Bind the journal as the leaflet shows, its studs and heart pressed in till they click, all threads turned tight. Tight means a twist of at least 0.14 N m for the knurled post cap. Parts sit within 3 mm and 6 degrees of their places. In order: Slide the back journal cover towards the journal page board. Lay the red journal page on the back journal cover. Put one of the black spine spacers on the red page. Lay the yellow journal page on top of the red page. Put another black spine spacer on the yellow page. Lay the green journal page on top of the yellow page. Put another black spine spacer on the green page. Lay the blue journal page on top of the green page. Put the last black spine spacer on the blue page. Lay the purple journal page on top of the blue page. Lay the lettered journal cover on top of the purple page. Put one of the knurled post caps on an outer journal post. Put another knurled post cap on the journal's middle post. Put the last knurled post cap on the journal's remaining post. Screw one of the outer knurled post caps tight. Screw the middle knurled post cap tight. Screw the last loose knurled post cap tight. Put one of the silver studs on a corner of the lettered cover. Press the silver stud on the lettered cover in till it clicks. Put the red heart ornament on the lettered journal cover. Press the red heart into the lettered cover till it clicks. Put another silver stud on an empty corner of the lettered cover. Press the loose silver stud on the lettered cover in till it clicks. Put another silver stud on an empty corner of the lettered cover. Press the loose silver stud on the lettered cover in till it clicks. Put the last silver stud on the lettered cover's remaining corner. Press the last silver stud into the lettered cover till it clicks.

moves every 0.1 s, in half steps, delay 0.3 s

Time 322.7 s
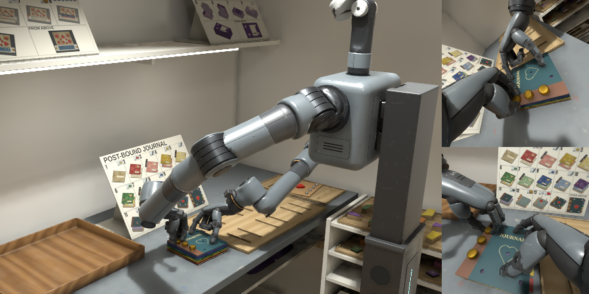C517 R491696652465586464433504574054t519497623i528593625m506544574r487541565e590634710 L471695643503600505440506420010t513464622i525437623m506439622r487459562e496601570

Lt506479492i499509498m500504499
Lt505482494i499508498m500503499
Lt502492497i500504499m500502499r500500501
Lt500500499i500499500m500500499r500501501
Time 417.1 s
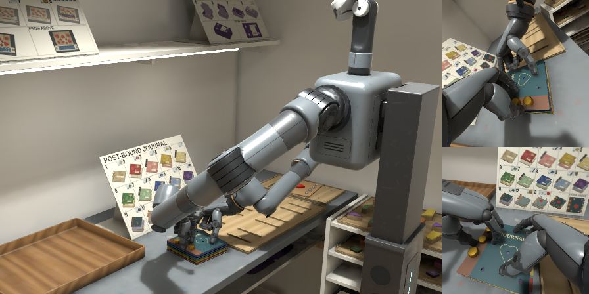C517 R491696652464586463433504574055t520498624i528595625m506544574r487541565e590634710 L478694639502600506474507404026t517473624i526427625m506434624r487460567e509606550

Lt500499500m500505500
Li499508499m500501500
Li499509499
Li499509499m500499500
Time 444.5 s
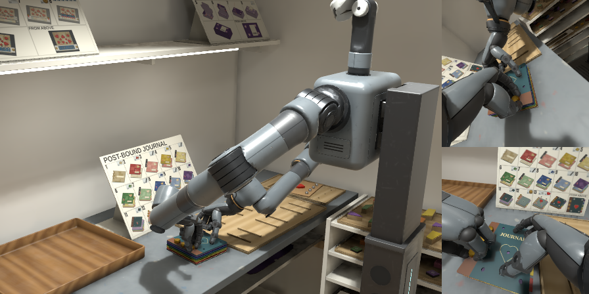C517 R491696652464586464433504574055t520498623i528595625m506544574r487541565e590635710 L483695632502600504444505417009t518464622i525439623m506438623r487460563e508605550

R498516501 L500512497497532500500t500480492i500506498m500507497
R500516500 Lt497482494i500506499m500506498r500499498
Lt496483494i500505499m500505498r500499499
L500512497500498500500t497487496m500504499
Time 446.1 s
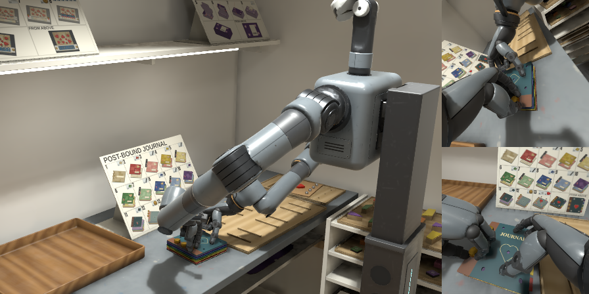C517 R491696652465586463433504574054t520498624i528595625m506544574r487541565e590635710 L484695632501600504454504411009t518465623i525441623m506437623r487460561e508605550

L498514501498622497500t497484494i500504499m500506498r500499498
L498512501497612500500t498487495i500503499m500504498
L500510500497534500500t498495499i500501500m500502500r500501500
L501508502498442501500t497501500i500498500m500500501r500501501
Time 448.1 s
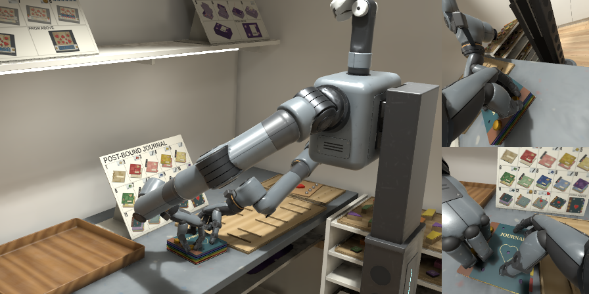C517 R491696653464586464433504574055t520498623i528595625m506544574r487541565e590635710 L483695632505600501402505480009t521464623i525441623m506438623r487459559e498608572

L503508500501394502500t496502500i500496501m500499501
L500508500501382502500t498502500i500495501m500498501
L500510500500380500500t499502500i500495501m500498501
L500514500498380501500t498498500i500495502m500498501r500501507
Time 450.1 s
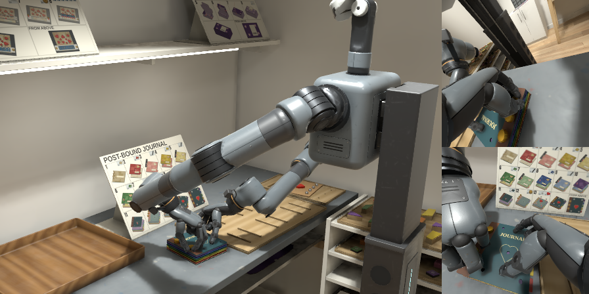C517 R491696653464586464433504574055t520498623i528595625m506544574r487541565e590634710 L483695632504600500402504481008t521465623i524444622m506436622r487460558e501608566

L498514501500380503500t499489498i500497502m500501501r500500507
L499516498500390503500t501475491i500505499m500508498r500499503
L496516498501468502500t505464483i499511496m500515495r500500497
L494516499502560499500t507467484i499510496r500500497
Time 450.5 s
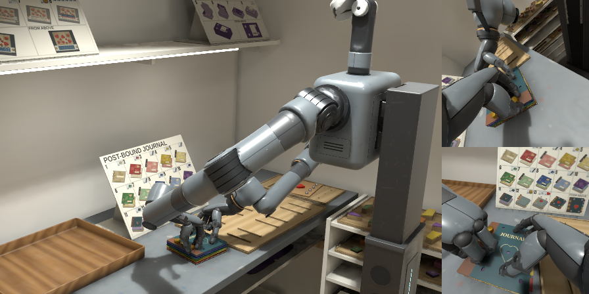C517 R491696653464586464433504574055t520498623i528595625m506544574r487541565e590634710 L484695632503600503442504418014t518469623i525441622m506435622r487460560e509606551

L493516500500608497500t507469486i499511496r500500497
L493516500498620497500t505473488i499510497m500513496r500500497
L496516501499622498500t503475489i499508498m500511496
L497514502499616498500t501478490i499507498m500510496r500499497
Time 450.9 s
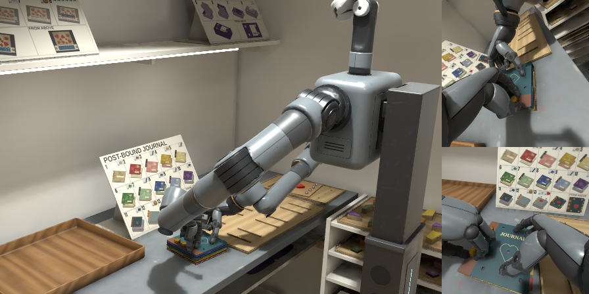C517 R491696652465586464433504574054t520498624i528595625m506544574r487541565e590634710 L484695632501600505454505411009t516463622i525441622m506436623r487460562e509606550

L498514501496576498500t500480491i500505498m500508497
L498514501497532500500t499481493i500504499m500507498r500499498
Lt497483493i500503499m500506498r500499499
R500516500 L500514497t497484494r500499499
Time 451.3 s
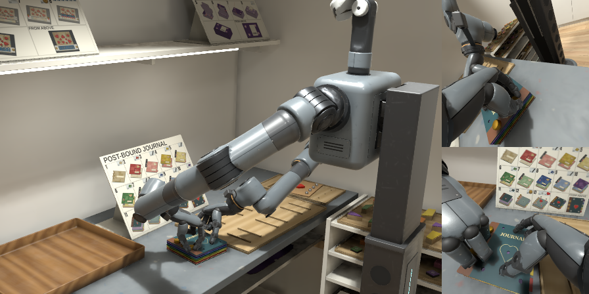C517 R491696653464586464433504574055t520498623i528594625m506544574r487541565e590634710 L483695632504600501403505475007t521463622i525442622m506437623r487459558e500608569

R500516503 L500514500t497487496i500503500m500504499
Lt499495499i500501500m500502500
L500512500499500498500t501500500i500499500m500499500r500501501
L500512500500474500500t501501499i500498500
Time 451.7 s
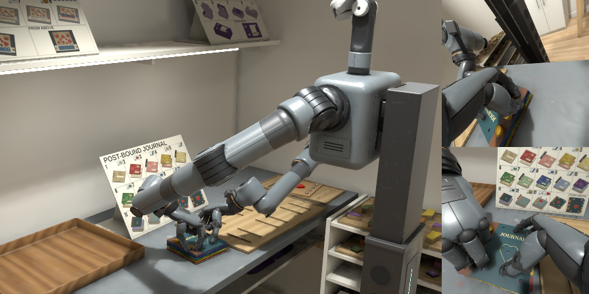C517 R491696653464586464433504575054t520498623i528595625m506544574r487541565e590634710 L483695632504600501402504480007t522463622i525442622m506437622r486458557e500608569

L502510499500442500500t500501499i500497500m500498500
L500510500501426502500t500501500i500496501m500497501
L498510501501422502500t500501500i500495501m500497501
L498512501498422501500m500497501
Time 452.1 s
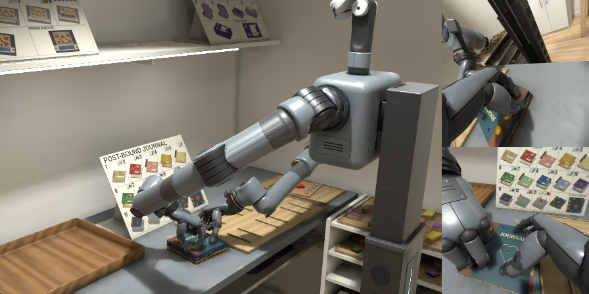C517 R491696653464586464433504574055t520498623i528594625m506544574r487541565e590634710 L483695632504600501406504467010t522466623i525442621m506436622r487458558e502608564

L498514501498426501500i500495501
L497514500500452500500i500495502
L498514497500480500500t501498499i500495502m500498502
L497514500500496500500
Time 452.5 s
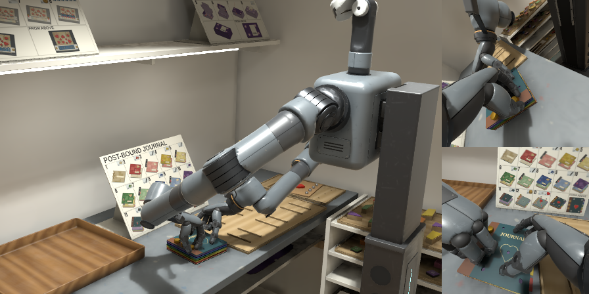C517 R491696653465586464433504574054t520498624i528595625m506544574r487541565e590634710 L483695632503600503439504421014t521468623i525441621m506434622r487459558e509606551

Lt502498499i500495502
L497516500500506500500t496501501i501489504m500497503r500501509
L496514501500544500500t496500501i501491503m500501502
L495510504499590498500
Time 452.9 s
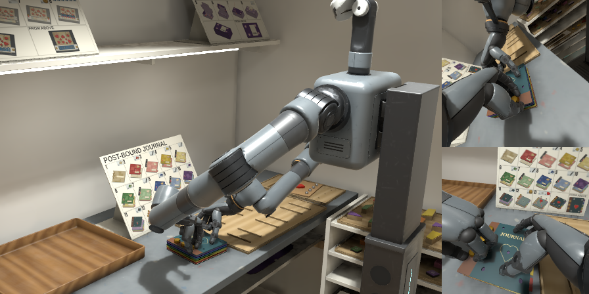C517 R491696653465586464433504574054t520498624i528595625m506544574r487541565e590634710 L483695632502600504452505413015t521468622i525439622m506433622r487459558e510606549

L497512502499616498500m500503501
L497512500499620498500t499501500i500495501m500503501
L499512498497620500500t499499500i500498501m500499501
R500516500 L496510495497610500500t500492498i500502500m500500499
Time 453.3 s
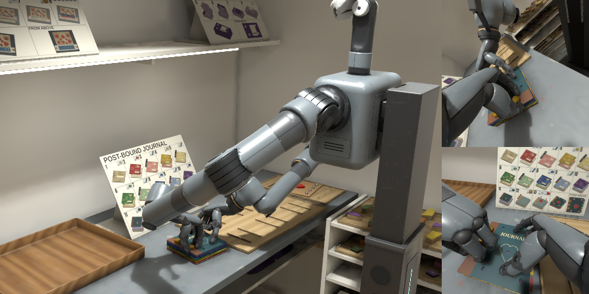C517 R491696653465586464433504574054t520498623i528595625m506544574r487541565e590634710 L483695633504600504419505442017t518469623i525435624m506435624r487460566e503608562

L498508497497534500500t498494498m500498500
L499508498497442500500t497499499i500501500m500497500
L502508499498394501500t497505500i500499501m500495501
L502508496500384503500i500497501m500495501
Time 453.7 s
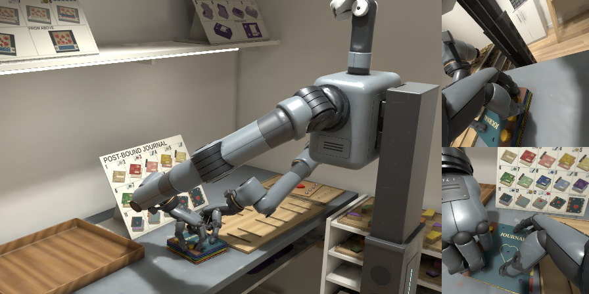C517 R491696653464586464433504575055t520498623i528595625m506544574r487541565e590635710 L482695632505600500401505515020t521471624i525432624m506436624r487459567e497608576

R500516503 L502510499500382503500t499506500i500496501m500495501
R500516503 L501512502501380502500t500497500i500500501m500501501
L501514502501380502500t500494500i500503501m500504501
L499516498500392503500
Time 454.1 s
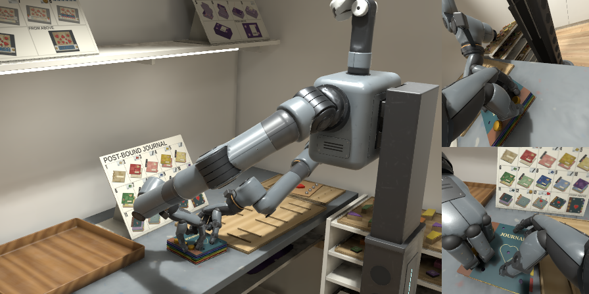C517 R491696652465586464433504574054t520498623i528595625m506544574r487541565e590634710 L483695632504600502418505443024t517474624i525434624m506432624r487459567e505607557

L495516496500470500500t500496500i500501501m500504501
L495516496500560500500t501499499i500498500m500499500
L493516498499610498500t501492498i500503499m500503499r500500499
R497516502 L496516495499620498500t501483494i499508497m500506497r500500497
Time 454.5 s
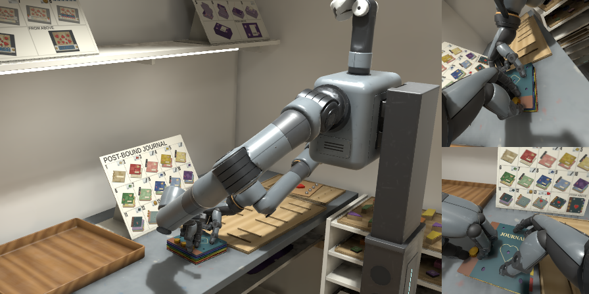C517 R491696652465586463433504574054t520499624i528595625m506544574r487541565e590634710 L484694633501600505483505402016t516470624i525439624m506435625r487459567e513603544

R498516501 L495514494497622500500t502474490i499513496m500511495
L496512495497622500500t502472489i499513496m500510496r500500497
L496512498497622500500t503475490m500508496r500500497
L497510500497612500500t501480492i499509497m500506497
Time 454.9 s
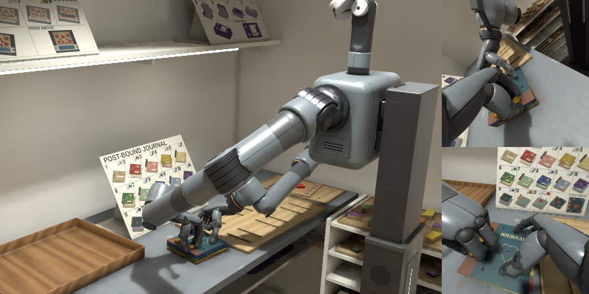C517 R491696653464586464433504575055t520498623i528594625m506544574r487541565e590635710 L483695633504600504419506441012t518468623i525439624m506439623r487459565e503608562

L498508501498534501500t498493497i500502499m500503498r500500501
L500506503500442500500t496501500i500496501m500501500
L501506502502394499500t496503500i500494501m500501500
L500506500500382500500t497503500i501494501m500499500
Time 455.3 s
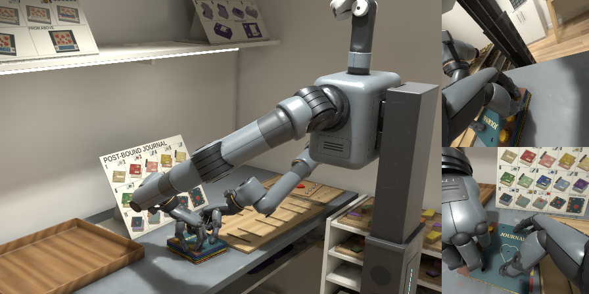C517 R491696653464586464433504575055t520498623i528594625m506544574r487541565e590635710 L482695632505600499401505512009t522466623i524443623m506438623r487459562e497608576

L498510501500380500500t499503500i501494501
L498512501501380502500t498502501i500497502m500497502r500500503
L499512498500380503500t499496500i500496502m500499502
L499514498500392503500t501481495i500503500m500506499r500500501
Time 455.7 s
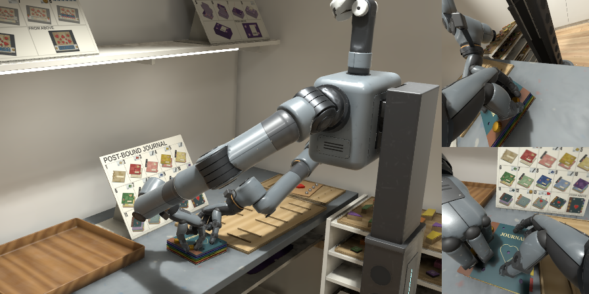C517 R491696652465586464433504574054t520498623i528595625m506544574r487541565e590634710 L483695632504600502418505443015t518469623i525440623m506437623r487459563e505608557

L496514498500470500500t504468487i499509497m500513495r500500497
L493514498502560499500i499510496
L493514500500608497500i499512496m500514495r500500497
L494514499499620498500t504475490i499510497m500512495r500500497
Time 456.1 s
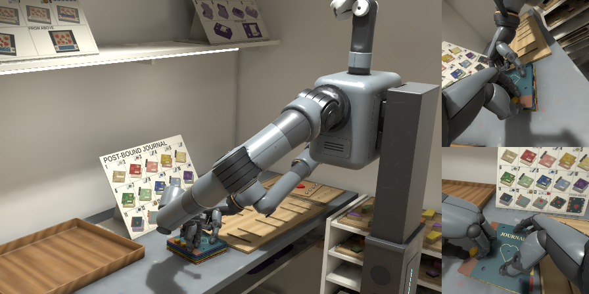C517 R491696652465586463433504574054t520499624i528595625m506544574r487541565e590634710 L484695633501600505479505402013t516468623i525441623m506437623r487459566e513603544

L496512501500622500500t501478491m500510496
L497512500499620498500t500479492i499508498m500508497r500500497
L497512500497622500500t499482493i499507498m500506497
L497510500497612500500t499486495i500505498m500505498
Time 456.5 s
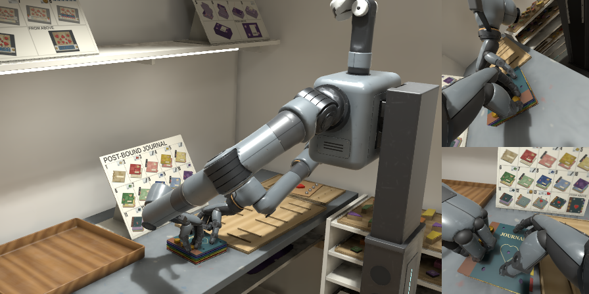C517 R491696652465586464433504574054t520498623i528595625m506544574r487541565e590634710 L483695632504600504426506433009t519465623i525440623m506439623r487459562e506608556

L498510501500534500500t497494498i500501499m500502499r500500501
L501508502500442500500t497501500i500497501m500501500
L503506500500394500500t497502500i500496501m500500501
L500508500500382500500t498502500i500496501m500499500
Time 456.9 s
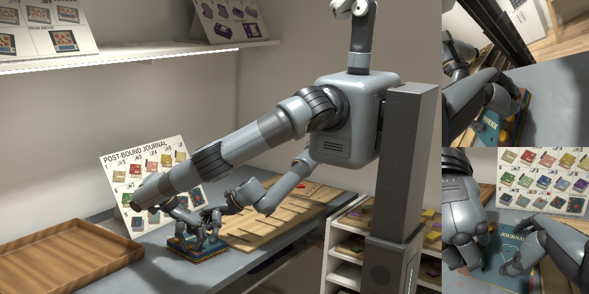C517 R491696653465586464433504574054t520498623i528594625m506544574r487541565e590635710 L482695632505600499401505515009t523465623i524443622m506438623r487459559e497608576

L498510501500382500500t499502500i500495501m500498500
L498512501498380501500t498502501i500496502m500497502r500500506
L499514498500380503500t499490498i500499501m500502500e558486411
L499514498501392502500t501476492i500506499m500509498r500500502
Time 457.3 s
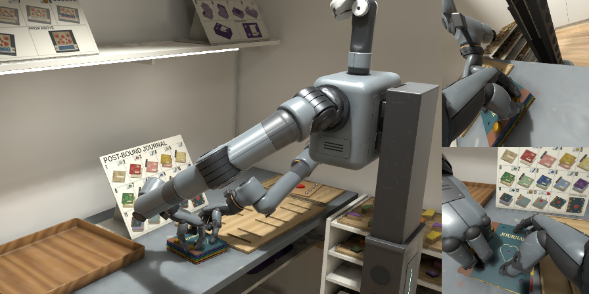C517 R491696652465586464433504574054t520498623i528595625m506544574r487541565e590634710 L483695632504600503418505442014t519469623i525441623m506437623r487459560e505608557

L498514497500470500500t504468486i499510496m500514495r500500497
L494514499500560500500t506471488r500500497
L492514499499608498500t507473489i499511496r500500497
L494514499500620497500t504477491i499508498m500511496r500500497
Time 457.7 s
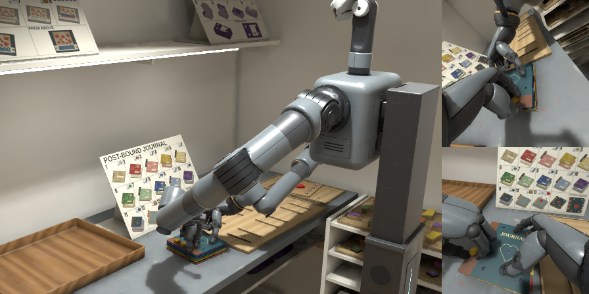C517 R491696652465586463433504574054t520499624i528595625m506544574r487541565e590635710 L484695632501600505482505402011t514467623i525441623m506436623r487459565e513604544

L494514499500622497500t501479492m500510496
L496512498499616498500t499481493i499507498m500508497r500500497
L496512498497578500500t499483494i499506498m500507497
Lt498485495i500505499m500506498r500499498
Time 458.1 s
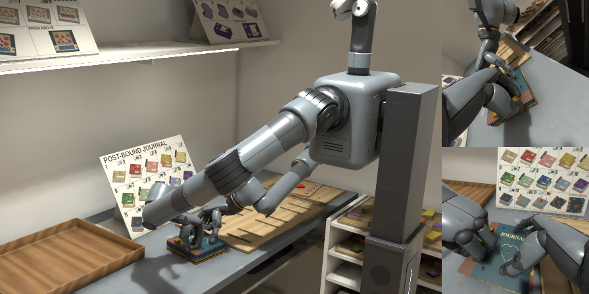C517 R491696652465586464433504574054t520498624i528595625m506544574r487541565e590635710 L483695633503600504426505433009t520465623i525441623m506439623r487459561e506608556

Lt496487496m500505498
Lt496488496i500504499r500499499
L499512498500498500500t497490497i500503499m500503499r500499499
L500510497500460500500t499496499i500501500m500502500
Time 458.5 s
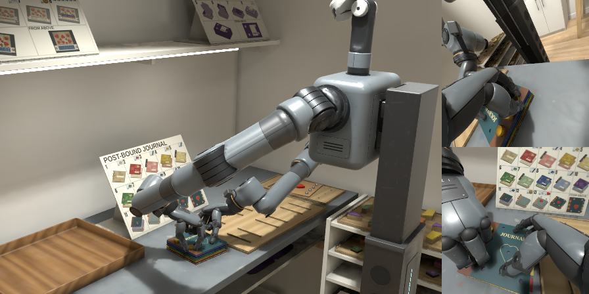C517 R491696652464586464433504574054t520498623i528594625m506544574r487541565e590635710 L483695632505600501402505481010t521466623i525440623m506439623r487459558e500609570

L500508497500412503500t501500500i500499500m500499500r500501501
L502508496500386503500t502501500i500498500r500501501
L500508497500382500500t498498500i500496501m500499501r500502510
L500510500500380500500t497492498i500499501m500503500r500501508
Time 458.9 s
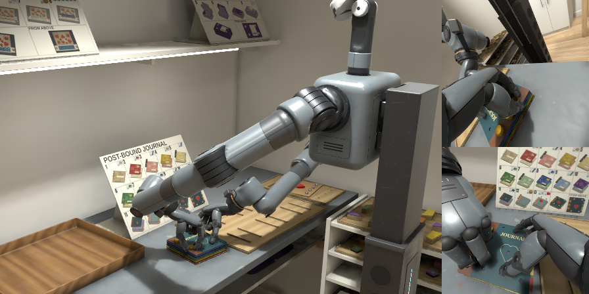C517 R491696653464586463433504574054t520498623i528594625m506544574r487541565e590635710 L483695632505600502408505461011t518467623i525441623m506438623r487458557e503609562

L498512501501392502500t499483495i500504499m500507498r500500504
L498512497501470502500t503476491i499509497m500511496r500500497
L496514498500560500500t505478492i499507498m500509497r500500497
L493514500500608497500t505482494r500500497
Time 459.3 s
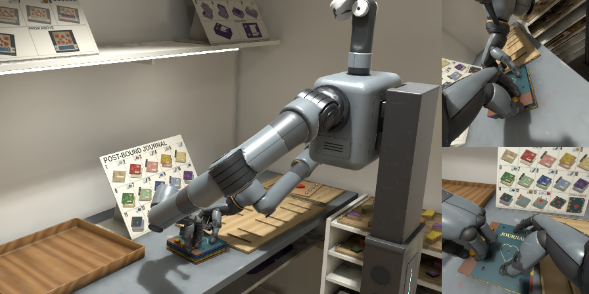C517 R491696652465586464433504574054t520498624i528595625m506544574r487541565e590635710 L483695633502600504461505408013t517468624i525439623m506437624r487460564e511605547

L494512499499620496500t502484495i500505499m500507498r500500497
L497512500499622498500t500486495m500505498
L497512500497622500500t499487496i500504499r500499497
L497512500497620500500t499488496m500503499
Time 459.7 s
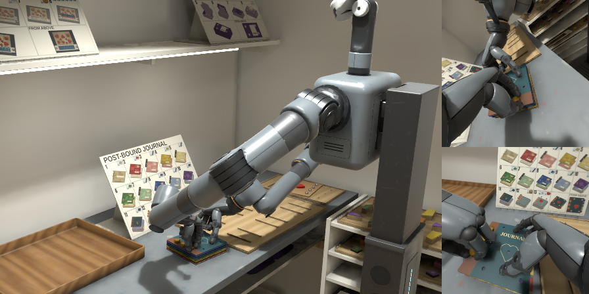C517 R491696652465586464433504574054t520498623i528595625m506544574r487541565e590635710 L483695632503600505434506425010t520465623i525440624m506439624r487460561e506608556

L499510498499610498500t499491497i500503499m500502499
L499508498499534498500t498496499i500501500m500501500r500501501
L502506499498444501500t497500500i500499500m500501500
L502506499498394501500t497501500i500497500m500499500
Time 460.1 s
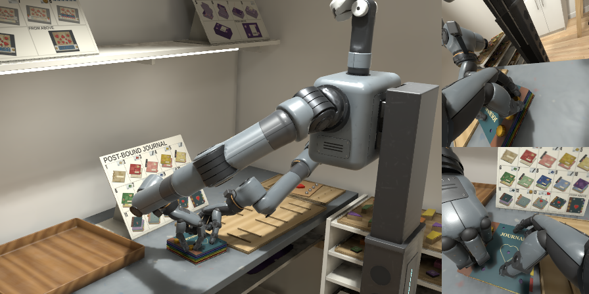C517 R491696652464586464433504574054t520498623i528594625m506544574r487541565e590635710 L482695632505600500400505502011t522466624i525440623m506439624r487459558e497608576

L502508499500382500500t499502500i500496500
L499510498501380502500t500502499i500496500m500497500
L499510498501380502500t497499500i500497502m500497502r500500508
L499512498500380500500t497500500i500499502m500497502
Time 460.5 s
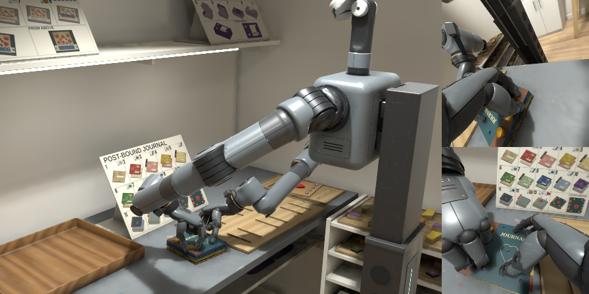C517 R491696652465586464433504574054t520498623i528594625m506544574r487541565e590635710 L483695632504600501408505462014t520469624i525440623m506437623r487460559e503609562

L499512498500392500500i501494502
L498514497500470500500t501489497i500499500m500503499r500499500
L496514498500560500500t503479493i500504498m500508497r500500497
L494514499499608498500t503474489i499510496m500512495
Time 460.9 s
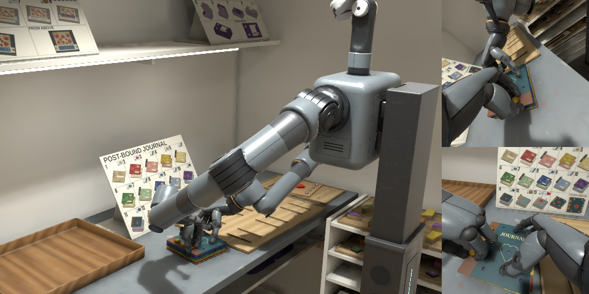C517 R491696652465586463433504574054t520499624i528595625m506544574r487541565e590635710 L483695633502600505470505405016t517470624i525440623m506435624r487460566e513604544

L494514499499620498500t502474488i499511496m500511495r500500497
L496512501499622498500t501474489i499511497m500512495r500500497
L498510501499622498500t501474488i499511497m500513495r500500497
L500510503499622498500r500500497
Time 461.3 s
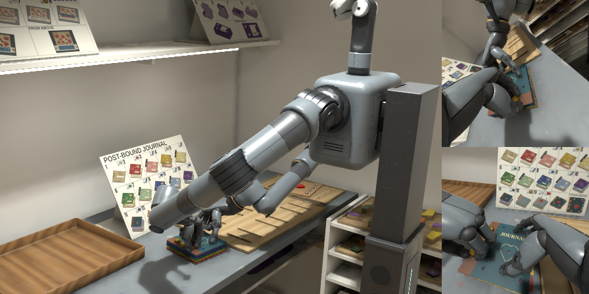C517 R491696652465586464433504574054t520498624i528595625m506544574r487541565e590635710 L483695632503600504435505425009t519464622i525439623m506437623r487460564e506608556

L500508503499612498500t500478491i500507498m500509497
L500506503499534498500t497492498i500500499m500504499r500500501
L502506503499442498500t497501500i500495501m500499500
L504506502500394500500t497502500i500494501m500499500
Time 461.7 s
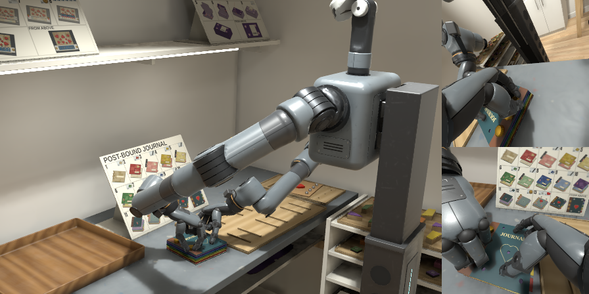C517 R491696652465586464433504574054t520498623i528594625m506544574r487541565e590635710 L482695632505600501400505492007t521464622i524443622m506438623r487460561e499609572

L501506502500382500500t498502500i500495501m500498500
L498508501500380500500t499502500i500496501m500497501
L500510500501380502500t497502501i500495503m500496502r500500505
L502512499500380503500t498497499i500495502m500498501e560484410
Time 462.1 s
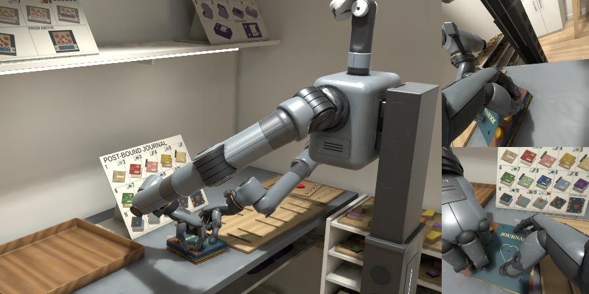C517 R491696652465586464433504574054t520498623i528595625m506544574r487541565e590635710 L483695632504600502408505462012t520467623i525441622m506436623r487460561e503609562

L500514500500392500500t500482494i500502500m500506499r500500502
L497514500500470500500t503469487i499508497m500513496r500500497
L494514499500560500500t506465483i499511496m500515494r500500497
L494514502500608497500i499513496m500515494r500500497
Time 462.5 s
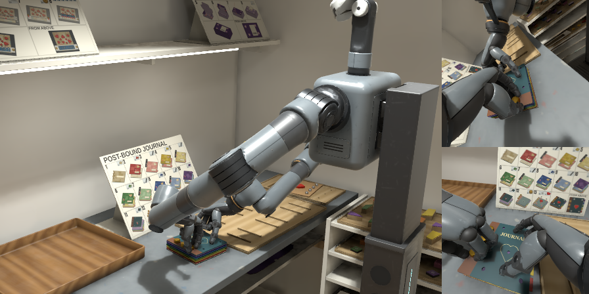C517 R491696652465586464433504574054t520498624i528595625m506544574r487541565e590635710 L483695632502600504461504408015t517469623i525440623m506434623r487460565e512606547

L496512501500620497500t505470486i499512496r500500497
L498512501499622498500t503472487i499511496m500512495
L498512501499622498500t502474489i499509497m500510496r500500497
L498510501499622498500t501476490i499507498m500509497r500499497
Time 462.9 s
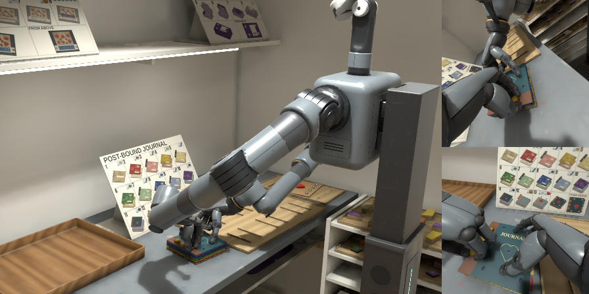C517 R491696652465586464433504574054t520498624i528595625m506544574r487541565e590635710 L483695632503600504443505418009t517464622i525440623m506437623r487460562e509608551

L501510502499612498500t500481493i500505499m500506498r500500498
L501508502499534498500t498493498i500501500m500503499r500500501
L504506502500442500500t496501500i500497501m500501500
L504506502500394500500t496502500i500495501m500499500
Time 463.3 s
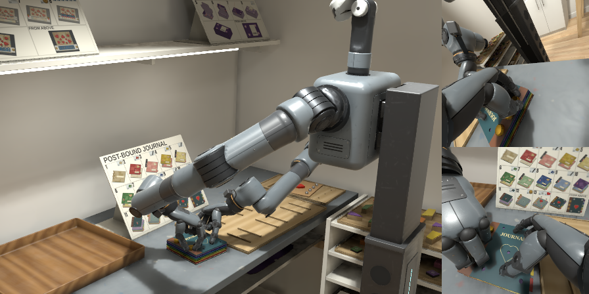C517 R491696652464586464433504574054t520498623i528594625m506544574r487541565e590635710 L482695632505600501400505492009t520464623i525441622m506437623r487460559e499609572

L503508500500384500500t498502499i500495500
L501510502500380500500t499502499i500495500m500498500
L501510502500380500500t500497499i500495502m500498501r500500507
L500512500498382501500t501483495i500502501m500504500r500500505
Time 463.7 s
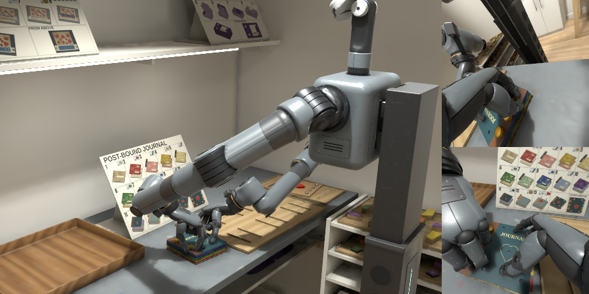C517 R491696652465586464433504574054t520498623i528595625m506544574r487541565e590635710 L483695632504600502408505462012t518467623i525441622m506435623r487460560e503609562

L499512498500392503500t503470488i499509498m500511497r500499501
L499514498501468502500t505466484i499512496m500515494r500500497
L494514499502560499500r500500497
L493514500500608497500t507468485m500514495r500500497
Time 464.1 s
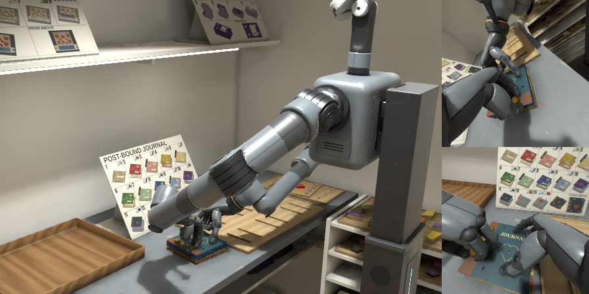C517 R491696652465586464433504574054t520499624i528595625m506544574r487541565e590635710 L483695632502600504471504405011t515466622i525441622m506435623r487460565e514604544

L493512500500620497500t505471487i499510497m500512496
L496512501499622498500t504473488i499509497m500511496r500500497
L497512502499616498500t503475490i499508498m500510497r500499497
L498512501497578500500t503478491i499507498m500508497
